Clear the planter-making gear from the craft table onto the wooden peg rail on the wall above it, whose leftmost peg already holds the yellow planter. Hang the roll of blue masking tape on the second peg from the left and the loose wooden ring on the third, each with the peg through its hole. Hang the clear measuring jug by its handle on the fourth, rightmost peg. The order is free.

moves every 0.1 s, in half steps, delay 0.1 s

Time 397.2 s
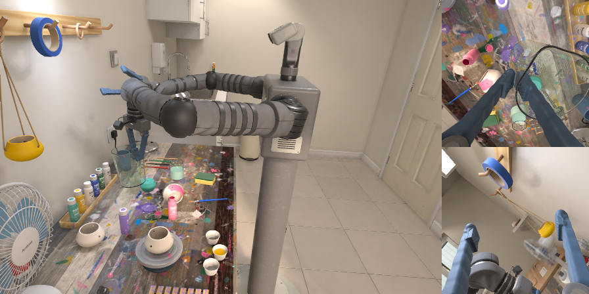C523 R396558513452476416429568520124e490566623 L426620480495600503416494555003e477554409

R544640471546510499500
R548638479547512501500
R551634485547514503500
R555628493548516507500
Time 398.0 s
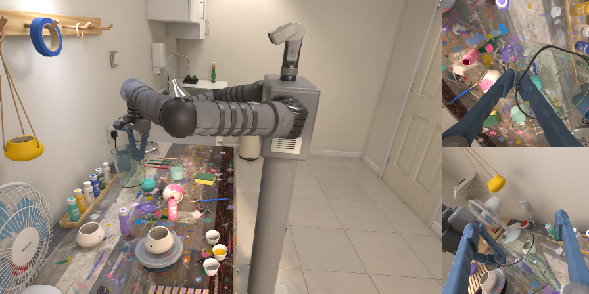C523 R413598510438513423433543561124e501595629 L426620480495600503416494554003e477554409

R561554535535526525500e565604505 L500498502
R562532542530526528500e567594504 L498492508500496502500
R563512546526528531500e569586504 L498482516501492502500
R566492551521530534500 L497466530501486502500
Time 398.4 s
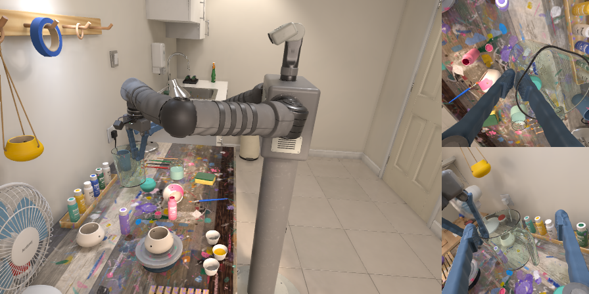C523 R423605516426516435438522576124e511610630 L426619481495600503416494553003e476553410

R568476551516530535500 L496450544503480505500
R564464550512528534500 L493432562503472505500
R559460547507524530500 L492418576502466507500
R546464538505520524500 L490408584504462507500
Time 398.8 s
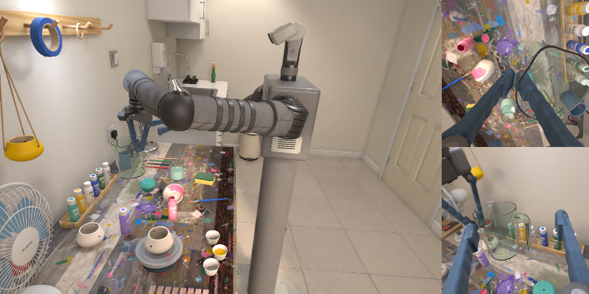C523 R433601524415507448448505586124e522620630 L425610489492600504409491541003e474549416

R534472529502514517500 L491404588504460509500
R519482517502510511500 L491402588506460510500
R508490508 L492404586504460509500e487456581
R503496503 L492414578504464507500e490460578
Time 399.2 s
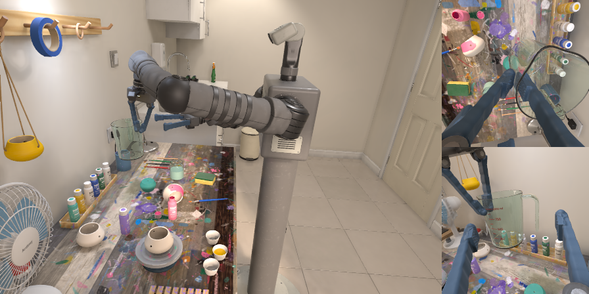C523 R437597527411501454454500589124e526624630 L424595503487599503403487521003e471541428

L492426568504468507500
L494444552503476505500
L496458536503482505500
L499476522
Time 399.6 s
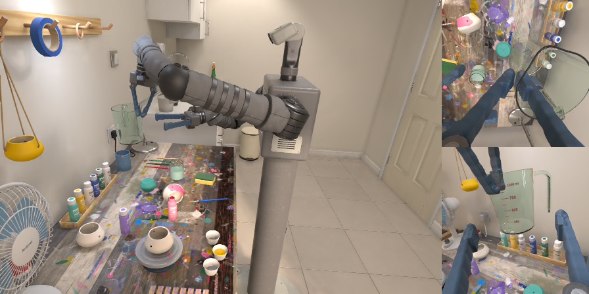C523 R437597528411500455455500589124e526624630 L423585512484599502401484505003e471536437

hold
hold
hold
hold
R489500495500498500500
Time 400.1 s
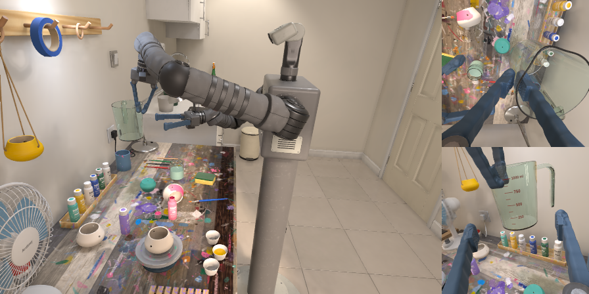C523 R437597527411500454454500589124e526624630 L423583514483599503401483503003e471535439

R476498490500498498500
R455498481503496497500
R441498473503496495500
R433496470505496495500
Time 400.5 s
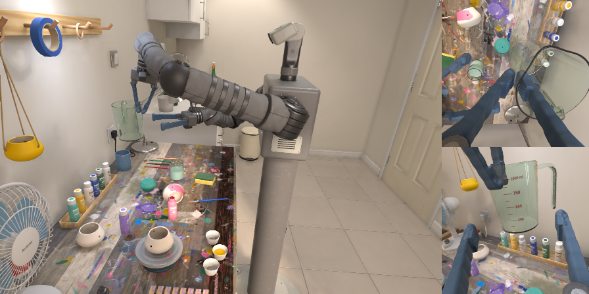C523 R432596525412502453453500588124e521622628 L423583514483599503401483503003e471535439

R434498468503496495500
R441498471
R447500473
R453502474
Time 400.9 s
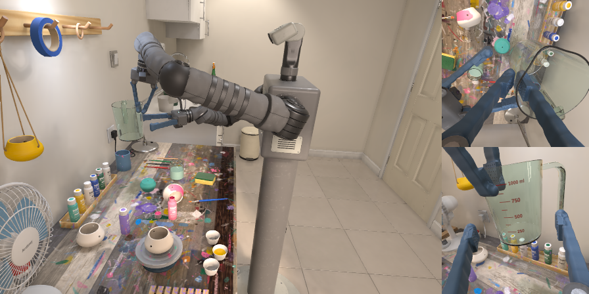C523 R422596520413504452452499587124e513619624 L423583514483599503401483503003e471535439

R455504475
R457504475
R457502475
R457502475
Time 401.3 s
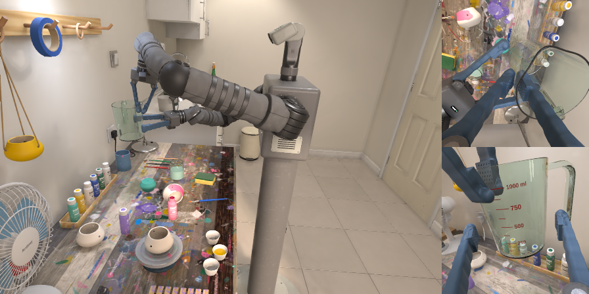C523 R415597516413504451451500587124e509618619 L423583514483599503401483503003e471535439

R458502478
R465500481
R475502486502500500500
R486500490
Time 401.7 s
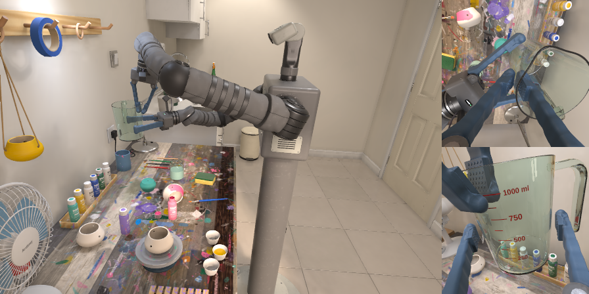C523 R409597513413505452451499587124e505617615 L423583514483599503401483503003e471535439

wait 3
R500500500500500500460
R500500500500500500460
R500500500500500500460
hold
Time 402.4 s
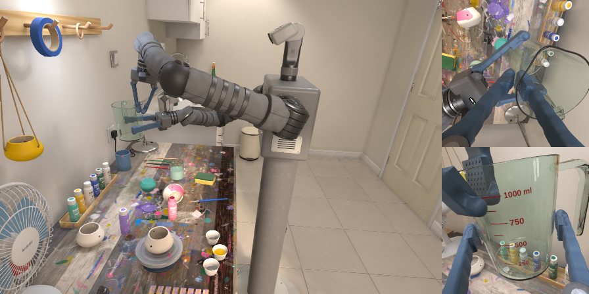C523 R408597513413505452451499587124e504617614 L423583514483599503401483503003e471535439

hold
R500500500500500500460
R500500500500500500490
R500500500500500500490
R500500500500500500490
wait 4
L500500500500500500540
L500500500500500500540
L500500500500500500540
